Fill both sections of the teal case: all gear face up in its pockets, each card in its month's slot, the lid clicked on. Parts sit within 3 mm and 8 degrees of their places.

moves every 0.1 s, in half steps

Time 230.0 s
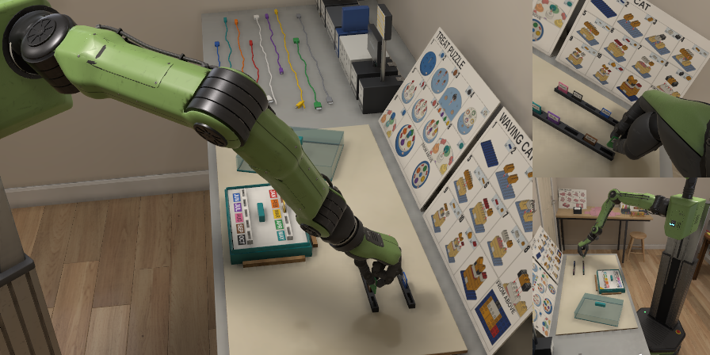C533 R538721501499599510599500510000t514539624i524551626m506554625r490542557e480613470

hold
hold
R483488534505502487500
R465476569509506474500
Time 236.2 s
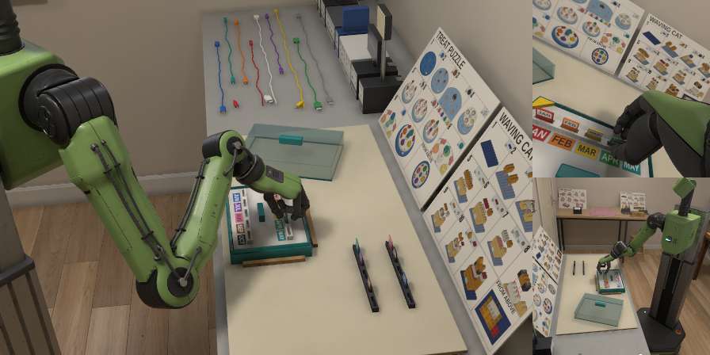C533 R498723558507599511600494496015t515532624i523562625m507561625r490540565e444711492

R498498500
R498488500e500490500
R500474502e500474500
R500458502e500460500
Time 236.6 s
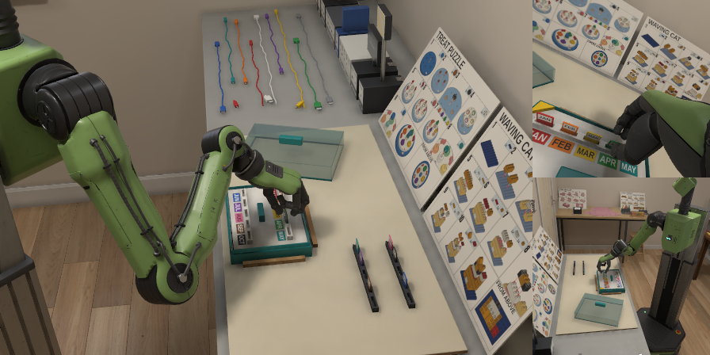C533 R498721558507599511600494496015t515532624i523562625m507561625r490540566e444709493

R500448500e504454501
R500442498e505452503
R502448500e504452501
R502450500e502454500
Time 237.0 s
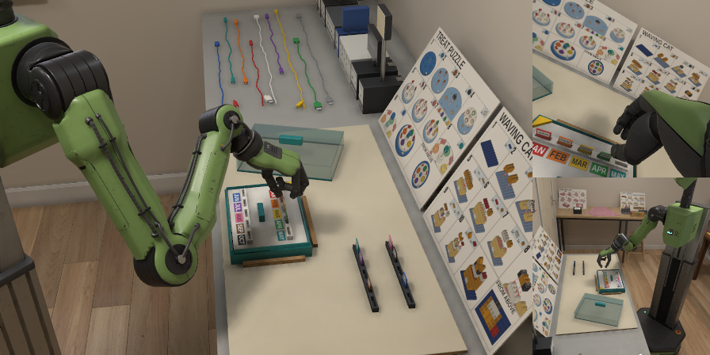C533 R498708558507599511600493496015t515532624i523562625m507561625r490540566e444699493

R500454500e500454498
R500454500e500454498
R500458498e498454498
R500464498e495454495
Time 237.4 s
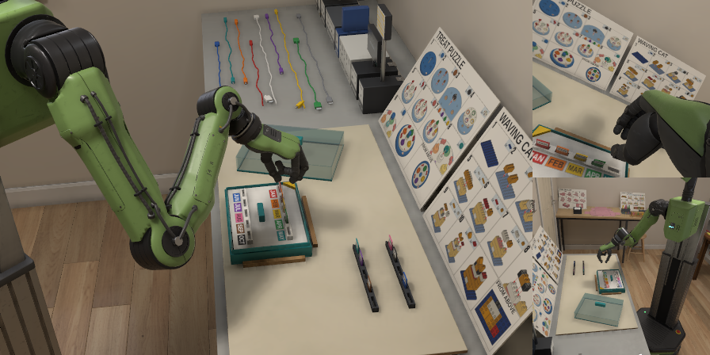C533 R498699558507599511600493496015t515532624i523562625m507561625r490540566e444689493

R500478500e495470495
hold
hold
R500500500
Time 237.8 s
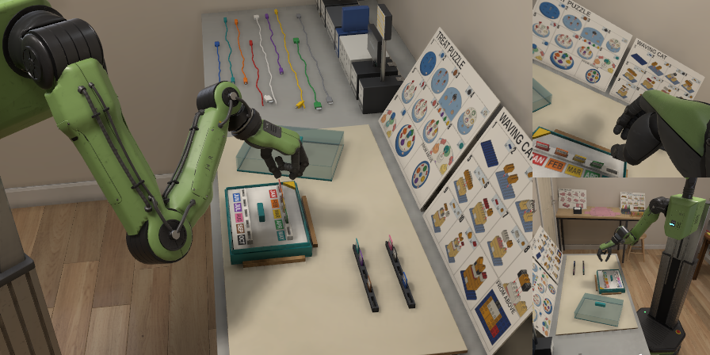C533 R498697558507599511600494496015t515532624i523562625m507561625r490540566e443685492

hold
hold
R534520495490498500500m499501500
R569540490482496500500
R591550487478494501500
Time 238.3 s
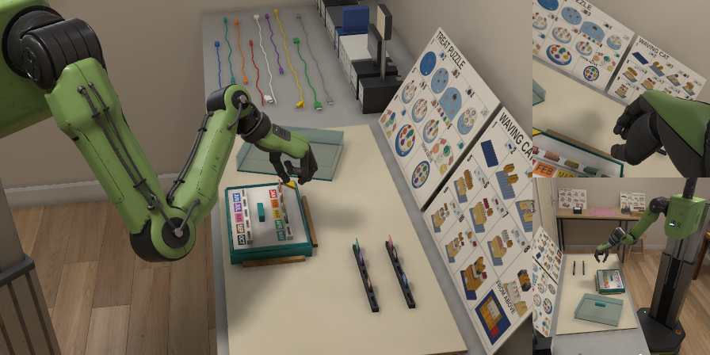C533 R505701557507600505600494498015t515532624i523562625m506562625r490540566e446684494

R592550483478494501500
R592548479480494500500
R591546477480494500500
R593546475482494502500
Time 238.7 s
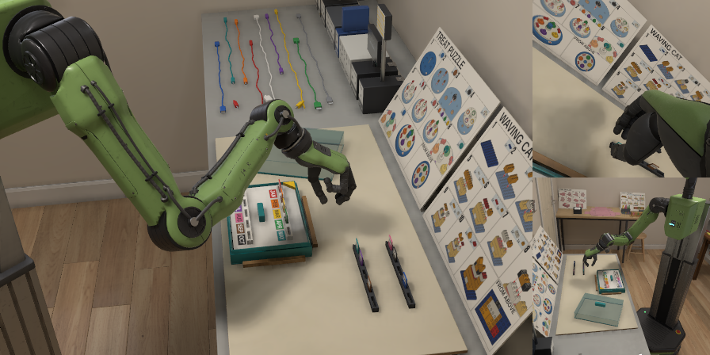C533 R524712552505599490600495503015t515532624i523562625m506562625r490540566e453682498

R592546473484494501500
R592546471484494501500
R590542469486492501500
R576534472490494500500
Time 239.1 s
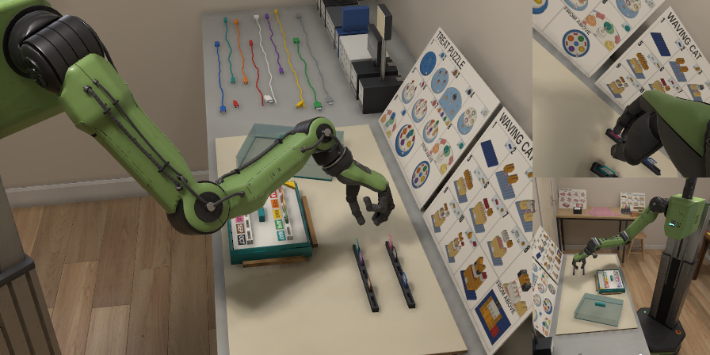C533 R543722546503598479600498508015t515532624i523562625m506562625r490540566e460679505

R557524478492496500500
R534514485
R515506493498498498500
hold
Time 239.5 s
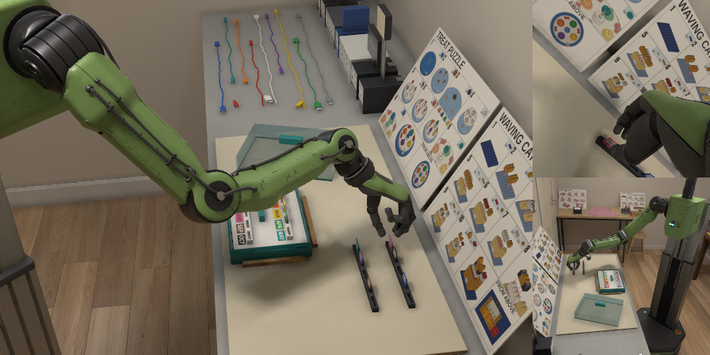C533 R551726543503597475599499510015t515532624i523562625m506562625r490540566e464677509

R500498498
hold
hold
R504510497500500500500
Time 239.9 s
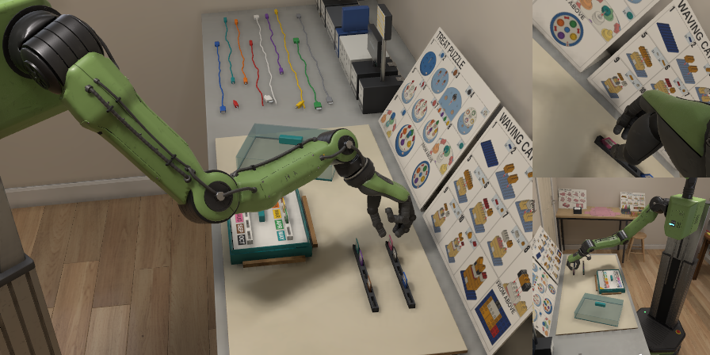C533 R551725542504597475599499510015t515532624i523562625m506562625r490540566e464677509

R505520497
R502522498502500502500
R500518500
R500514500
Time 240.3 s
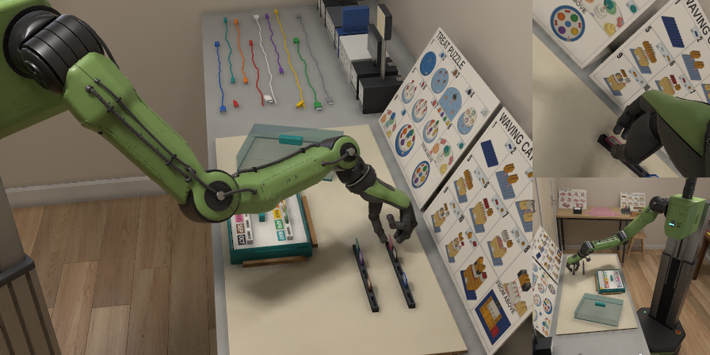C533 R551730542503597476599499510015t515532624i523562625m506562625r490540566e464677509

R500510500
hold
hold
hold
Rt500504500i500497500m500496500
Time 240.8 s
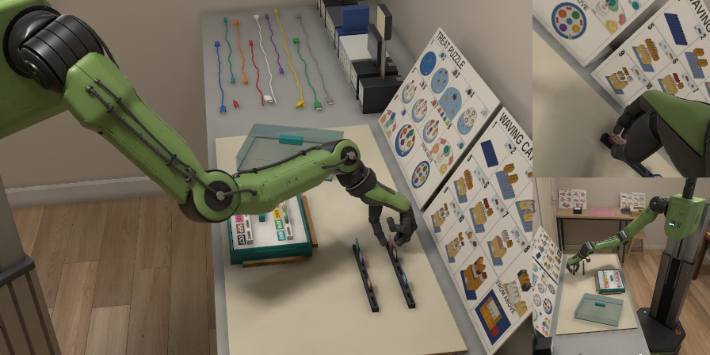C533 R552731542503597476599499511015t515532624i523562625m506562625r490540566e464677510

Rt500505500i500496500m500495500
Rt500505500i500496500m500495500
Rt500505500i500496500m500495500
Rt500505500i500496500m500495500
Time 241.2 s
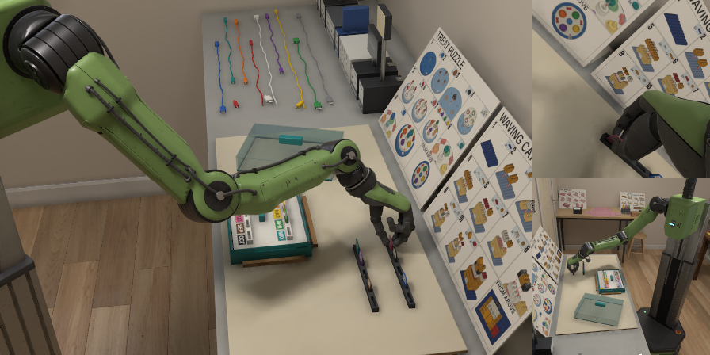C533 R552731542503597476599499511004t515537624i523557625m506556625r490540566e464677510

Rt500505500i500495500m500495500
Rt500503500i500495500m500496500
Rt500504499i500499500m500499499
Rt501509497i499498499m500498498r500500499
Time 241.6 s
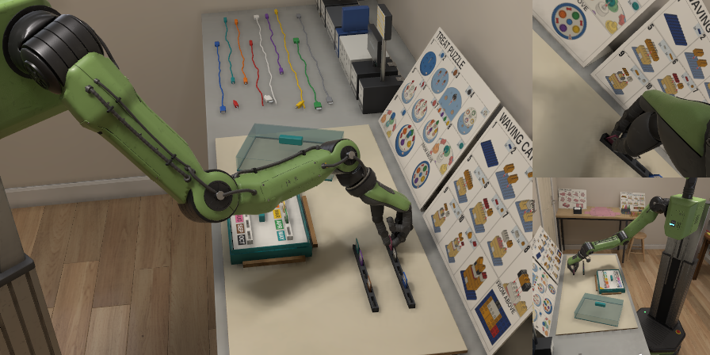C533 R552731542503597476599499511000t515539625i524554626m506553626r490540566e464677510

R500502500t501511496i499498498m500496497r500500497
Ri499496498
R500498500i499495498m500494498r500500497
R498484502r500500497
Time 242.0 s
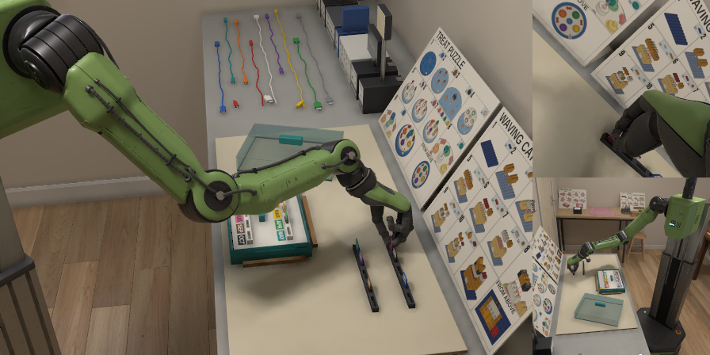C533 R552731542503597476599499511000t515541624i523554625m506554625r490541563e464677510

R496466501500504498500
R484458491503510495500r500500497
R465458479507518492500
R441466463505524493500r500501497
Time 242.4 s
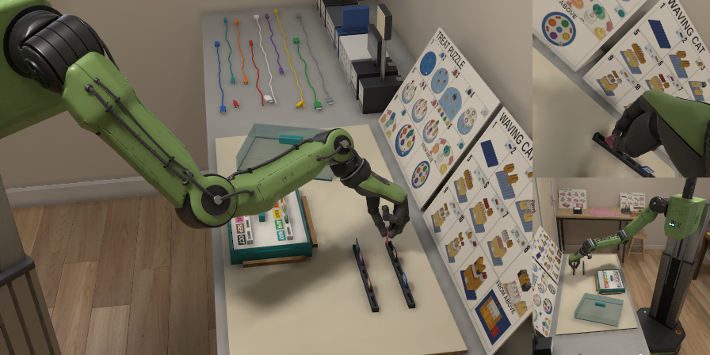C533 R548723540505597478600496503000t515541624i523554625m507553626r490541559e462677504

R424476450504526497500
R413486447500526498500
R411492447498524500500t501510497r500501499
R410494449498524500500
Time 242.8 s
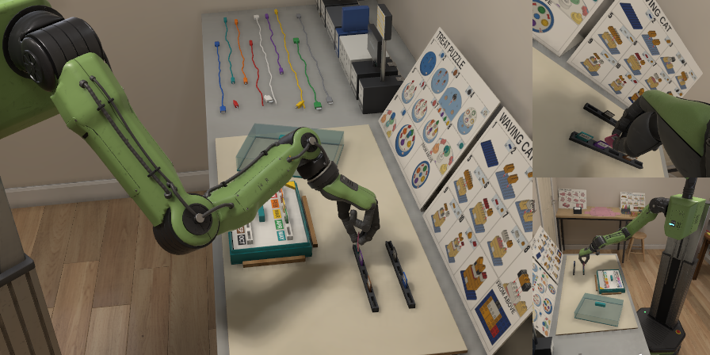C533 R531719530503598478599494486000t515541624i523554625m507553626r490542557e455676488

R410496449498522500500
R410496449496522501500
R410496449496522501500
R410494451496522501500
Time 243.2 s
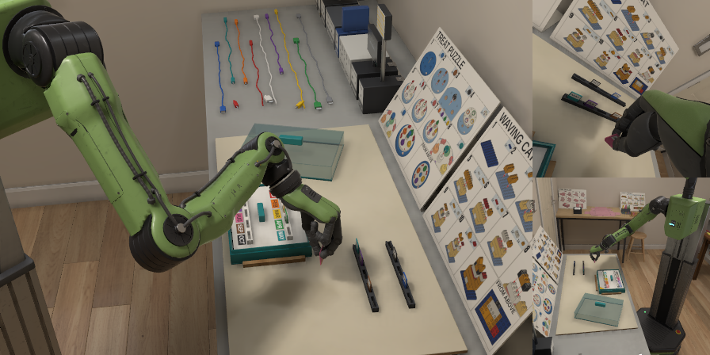C533 R514718520501597477596493472000t515541625i523554625m507553626r490542556e449672474

R413494453496520501500
R426494460496518501500
R442496469498514500500
R466498483498508500500
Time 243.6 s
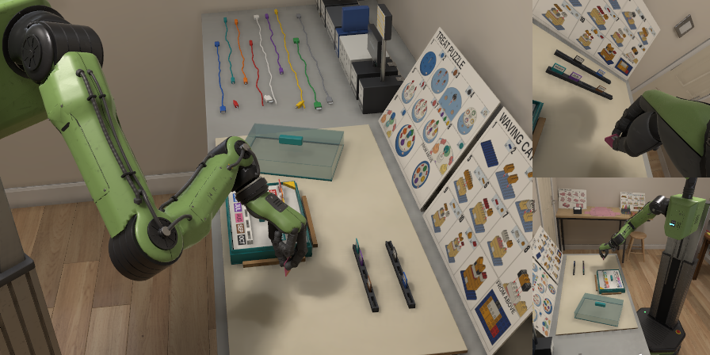C533 R496717511498597475591491459000t515541625i523554625m507553626r490542556e444667465

R484500493
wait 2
R500500500
hold
B500500501
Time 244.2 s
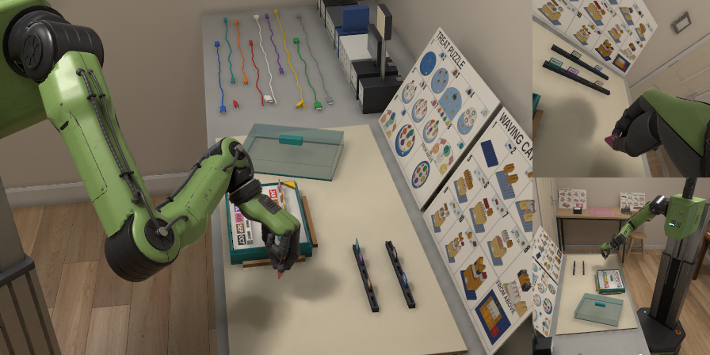C533 R494717509497597474590491458000t515541625i523554625m507553626r490542556e443667464

B497500508
B491500523
Ri500496499m499494497r499501500 B485499540
R498498500 B480499555
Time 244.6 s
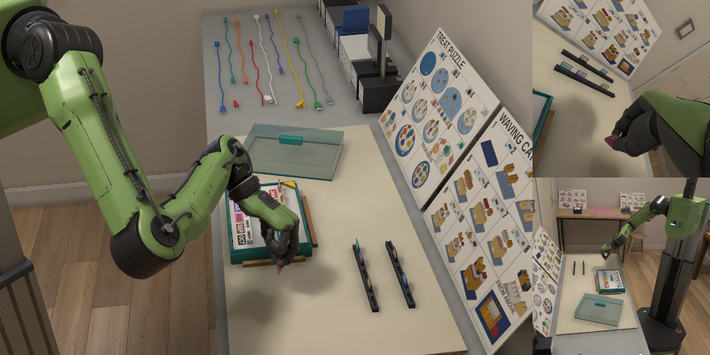C533 R494717515499597474593492463000t515541625i524554625m507553626r490543556e445667466

R498498502 B476499564
B473498570
B473498573
B474498571
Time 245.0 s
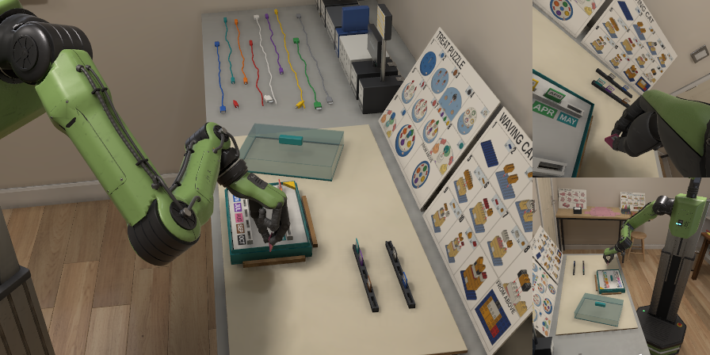C533 R489717532504597475598492482000t515541625i524554626m506553626r489543556e451667475

B476498564
B479499554
B484499540
B491500524
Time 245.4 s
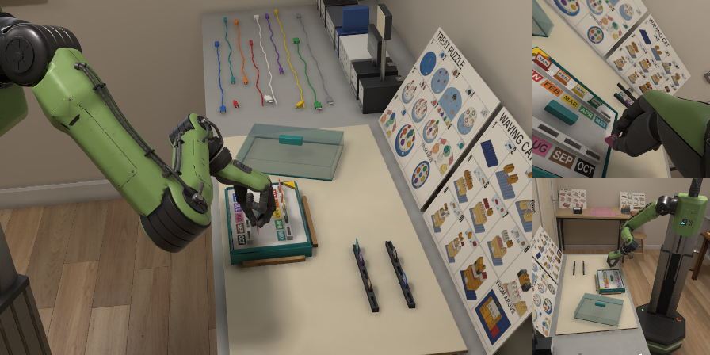C533 R483717544507597475600492497000t515541625i524554626m506553626r489543556e454667482

B497500512
R500502500 B500500516
B500500532
R500500502 B500500548
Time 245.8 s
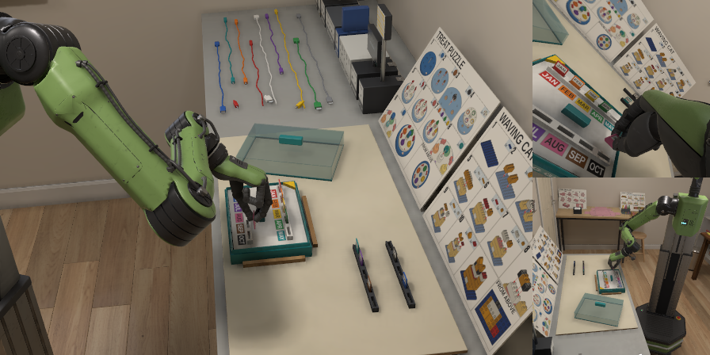C533 R480717551509597476600492504000t515541625i524554626m506553626r489543556e456667487

R499498504 B500500552
B500500544
B500500525
hold
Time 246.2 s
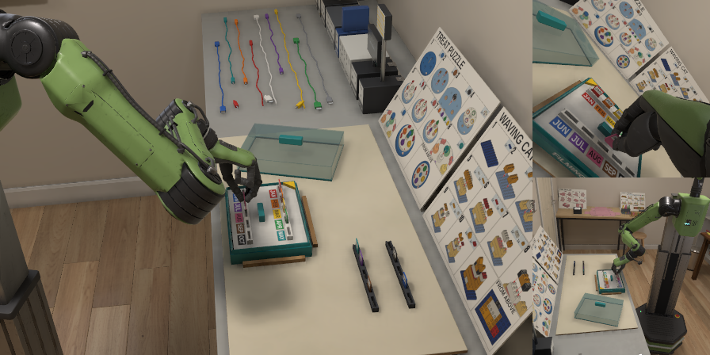C533 R475717567512597477598492516000t515541625i524554626m506553626r489543556e459667500

R500500496
hold
hold
hold
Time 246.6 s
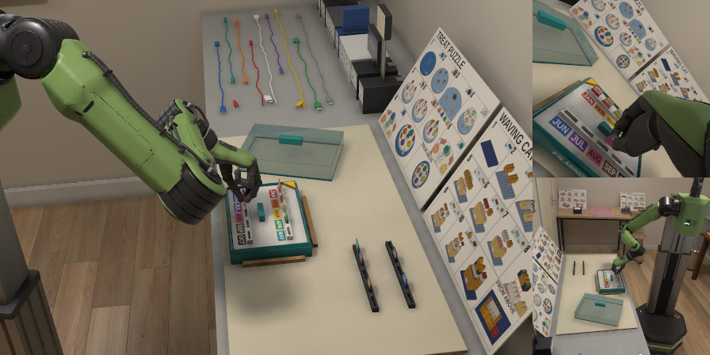C533 R475717566512597477598492516000t515541625i524554626m506553626r489543556e459667499

R500500500
hold
hold
hold
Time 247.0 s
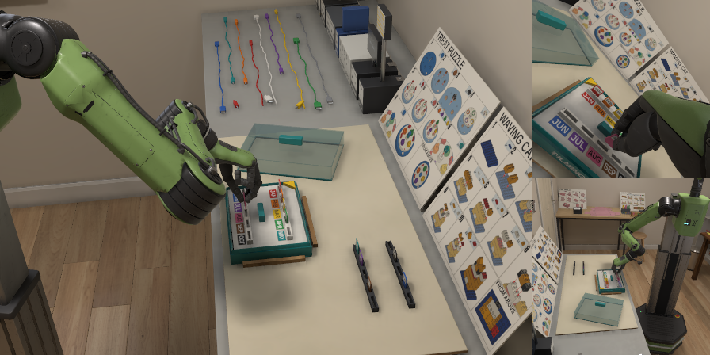C533 R475717566512597477598491516000t515541625i524554626m506553626r489543556e459667499

R500502500t502510497
R502514501499500502500
R502524501500500504500
R501526503500500504500
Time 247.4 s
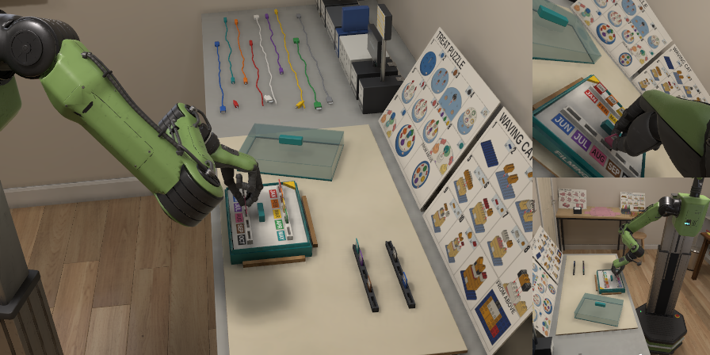C533 R476720566510597477598493516000t516541625i524554626m506553626r489543556e458668499

R499522502500500504500
R500516500
R500510500
R500506500
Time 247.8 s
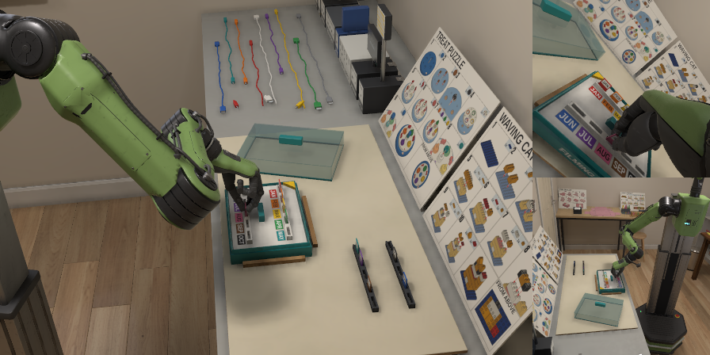C533 R476723566508597477599495516000t516541625i524554626m506553626r489543556e456669499

hold
R499502502500500500500
hold
hold
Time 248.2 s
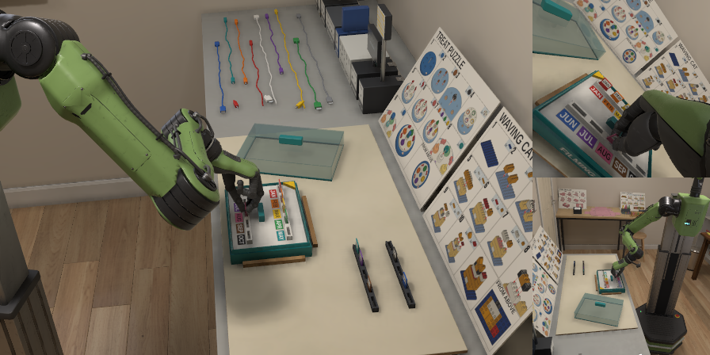C533 R476723566508597477599495516000t515541625i524554626m506553626r489543556e456669499

Rt501507498m499496498
Rt500502499i500499499m500499499
R500500500t500499500i500501500m500501500
Rt500498500i500503500m500502500
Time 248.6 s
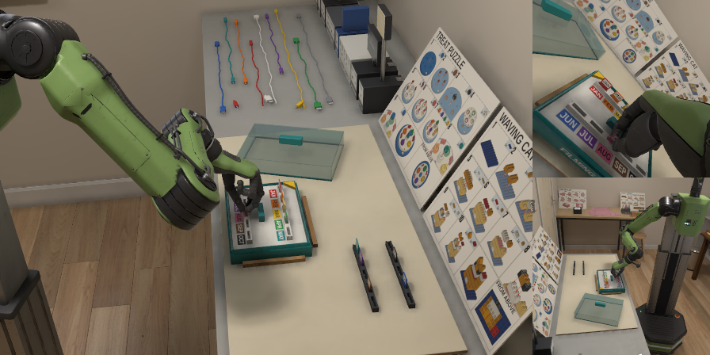C533 R476723566508597477599495516001t515539625i524555626m506554626r489543556e456669499

Rt500497500i500504500m500503500
Rt500496500i500504500m500504500
Rt500493500i500505500m500507500r500498504
Rr500499505
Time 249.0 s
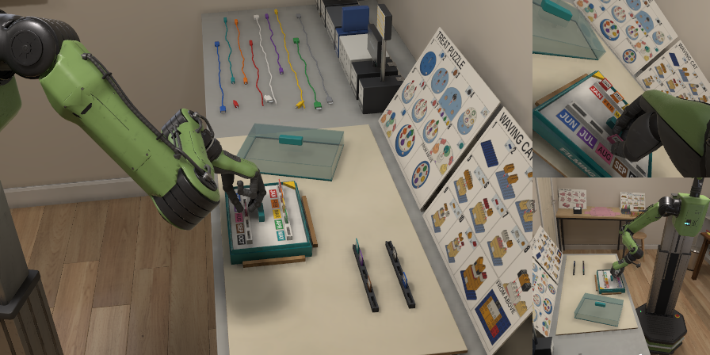C533 R476723566508597477599495516012t515533625i524560625m506560625r489542558e456669499

Rt500497500r501499505
Ri499501500r501499505
Rr500499504
Rr500499503
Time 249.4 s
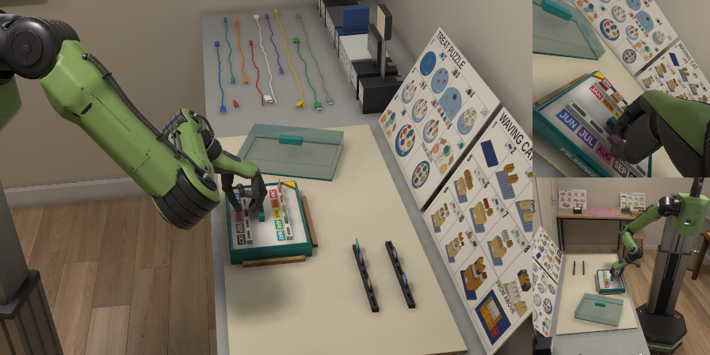C533 R476723566508597477599495516016t515531625i523562625m506562625r490541565e456669499

hold
hold
R500494500r500500501
R500482500e499484502
R500466500e499468502
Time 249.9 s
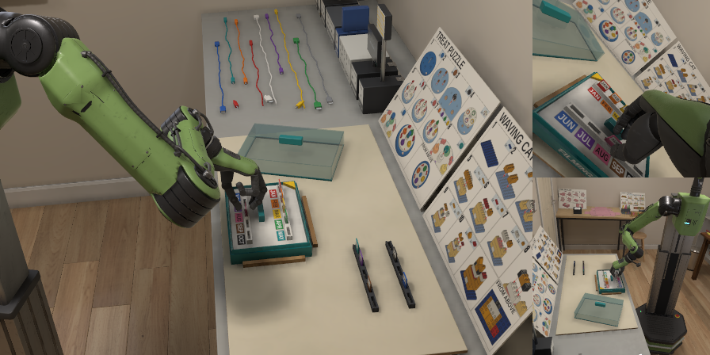C533 R476722566509597477599495516016t515531625i523562625m506562625r490540566e456668499

R500454500e499458502
R500454500e499456502
R500462500e497460501
R500480500e497476501
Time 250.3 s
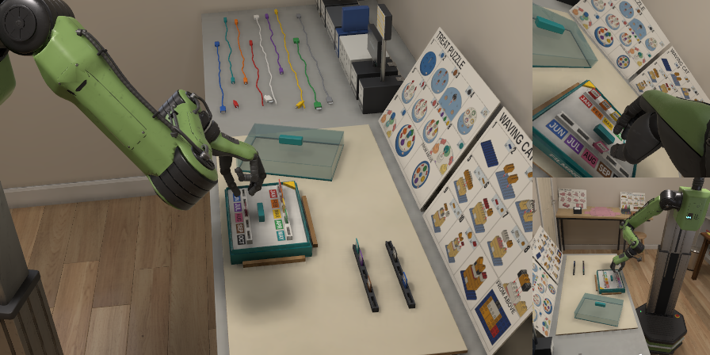C533 R476712566508597477599495516016t515531625i523562625m506562625r490540566e456659499

hold
R500500500
hold
hold
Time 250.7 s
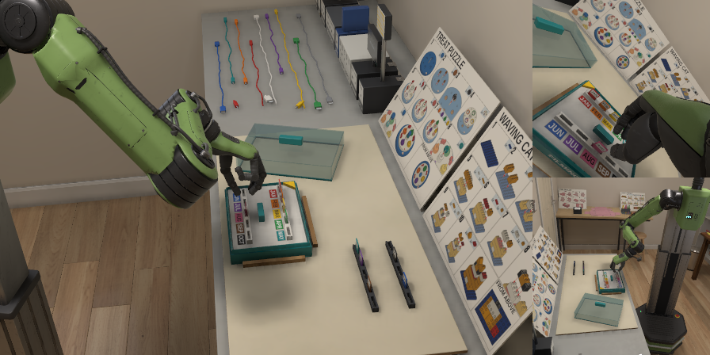C533 R476712566508597477599495516016t515531625i523562625m506562625r490540566e456658499

R538506488501498492500
R579514477502496484500
R601516471501492481500
R606514470502490484500
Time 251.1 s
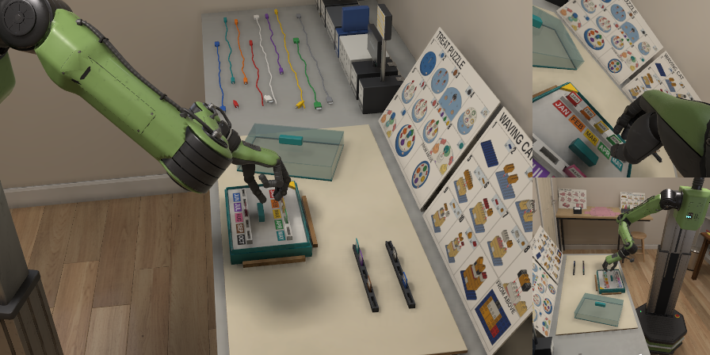C533 R492715561519596479597485520016t515531625i523562625m506562625r490540566e463649496

R606510470502490484500
R606504469502490486500
R605502466503490488500
R604502463503490493500
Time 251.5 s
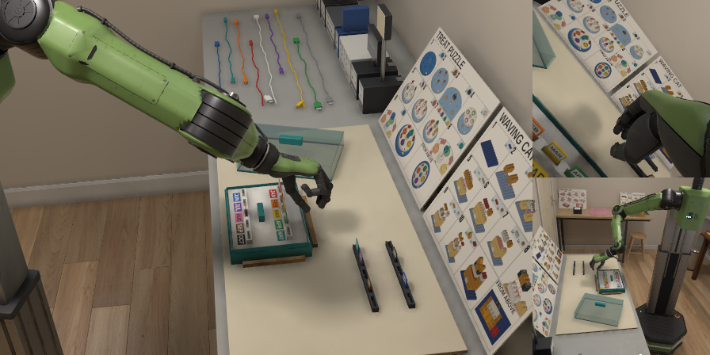C533 R515716554530594482593476527016t515531625i523562625m506562625r490540566e473634497

R604504459504490495500
R602506454504492500500
R596510447508496506500
R589512437512498512500
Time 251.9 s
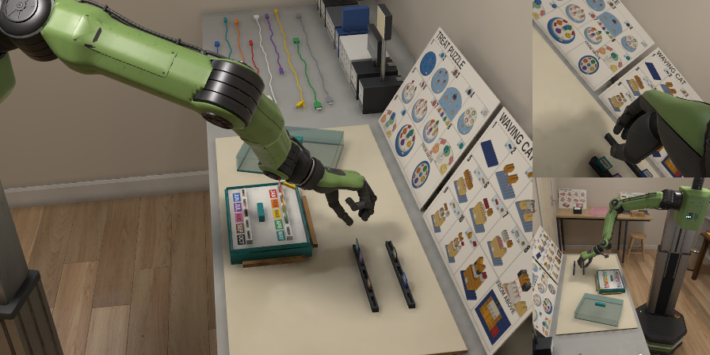C533 R536719544529595488592476530016t515531625i523562625m506562625r490540566e478622500

R576512432516502518500
R565512427519506521500
R555506425523508523500
R548498422525510523500
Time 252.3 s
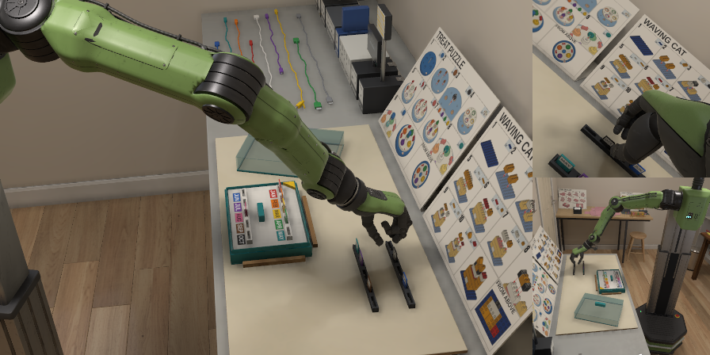C533 R549721529513599502596487523016t515531625i523562625m506562625r490540566e478620499

R539490421525512523500
R531484420526514522500
R521482433521514517500
R513482449516510513500
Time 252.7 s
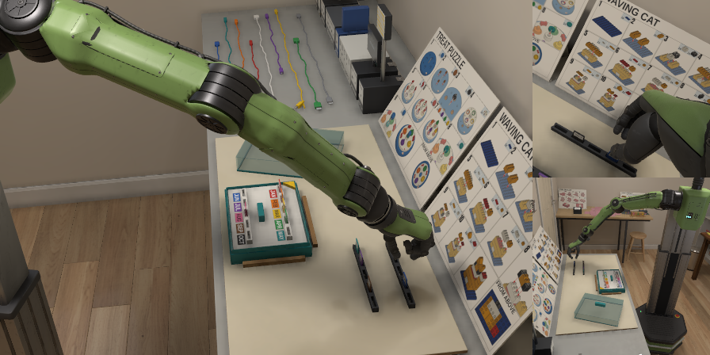C533 R554717514500598518599498512016t515531625i523562625m506562625r490540566e477622496

R506488470510506506500
R503494488
R501498498500502500500
hold
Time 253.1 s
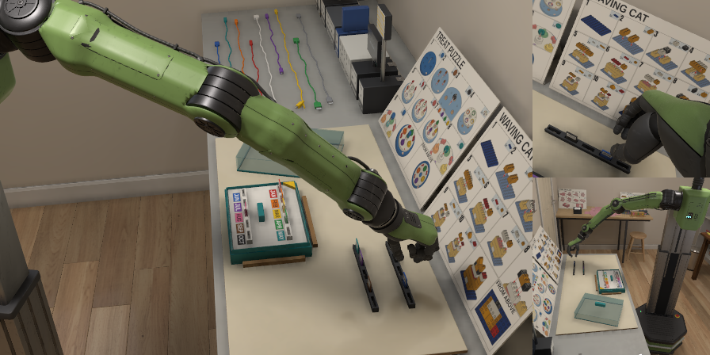C533 R555716512498598521600500510016t515531625i523562625m506562625r490540566e476623495

hold
hold
R497502503
R495504507500498500500
hold
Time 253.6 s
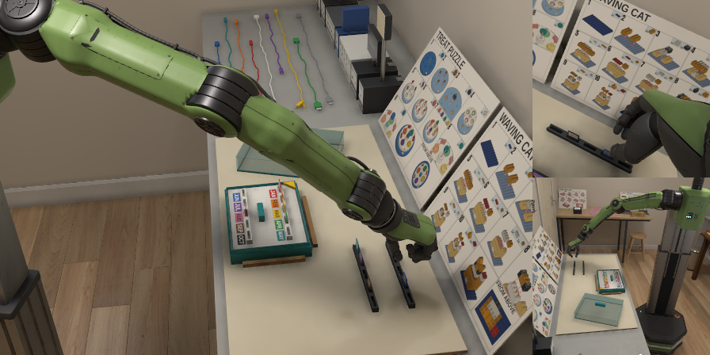C533 R554717512498598521599500510016t515531625i523562625m506562625r490540566e476623495

hold
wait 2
R500510500e500510500
R500526500e500526500
R500542500e498542499
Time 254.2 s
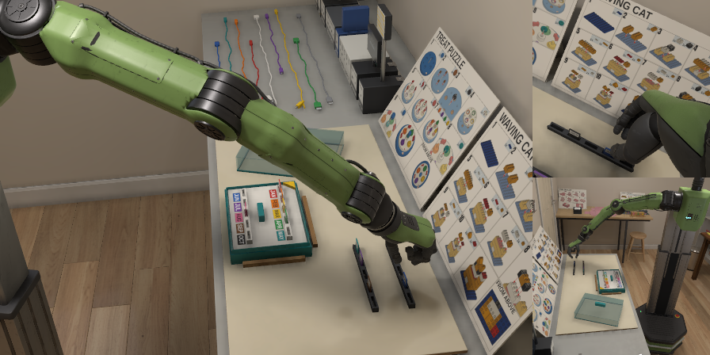C533 R554719512498598521599500511016t515531625i523562625m506562625r490540566e476626495

R502550501e498550499
R500552500e498552499
R500542500e502544501
R500526500e502528501
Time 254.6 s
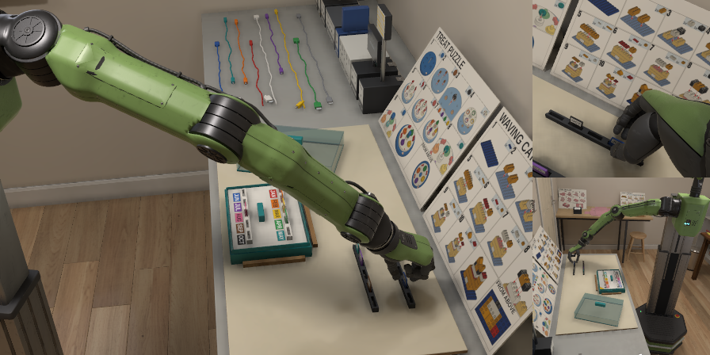C533 R554730512498598521599500511016t515531625i523562625m506562625r490540566e476636495

hold
R500500500
hold
hold
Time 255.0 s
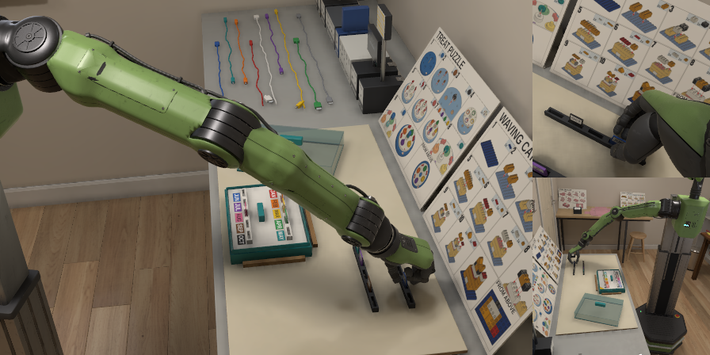C533 R554731512498598521599500511016t515531625i523562625m506562625r490540566e476637495

hold
Rt500507500i500495500m500495500
hold
Rt500507499i500495500m500494500
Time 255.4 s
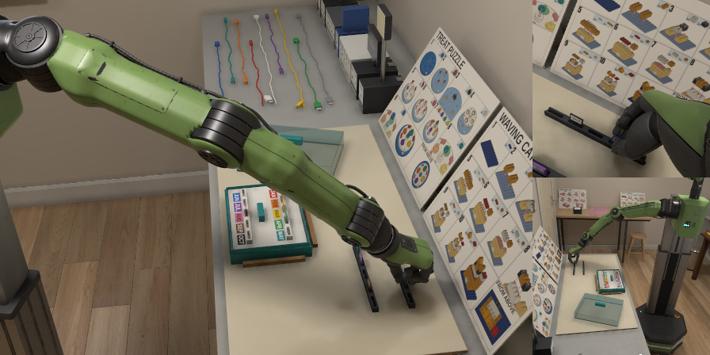C533 R554731512498598521599500511005t515537625i523558626m506558626r490540566e476637495

Rt500507499i500495500m500494500
Ri500495500m500494500
Rt500501500i500495500m500497500
Rt500505498i500498499m500498498r500500499
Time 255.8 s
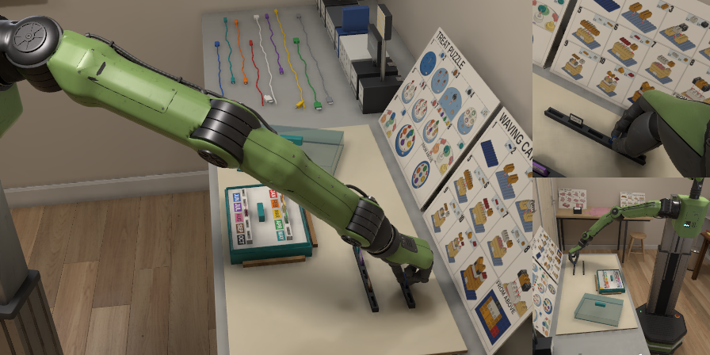C533 R554731512498598521599500511000t515539625i524554626m506554626r490540566e476637495

Rt501510496i499497498m500497497r500500497
Ri499498498
Rt501510497i499496498m499495498r500500497
Rt501509497i499495498r500500497
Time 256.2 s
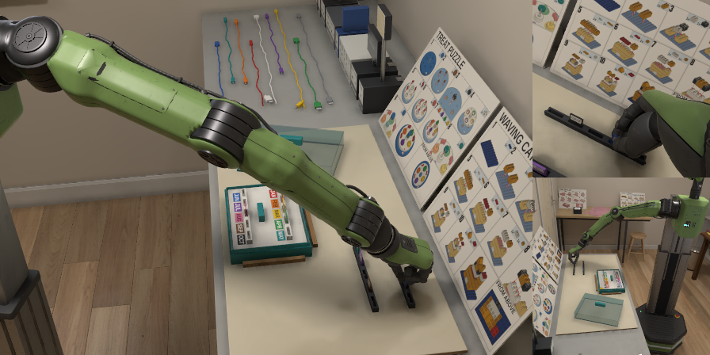C533 R554731512498598521599500511000t515541624i524555625m506554625r490540562e476637495

Rr500500497
hold
R500498500r500501497
R500486500e500486500
R500468500e500468500
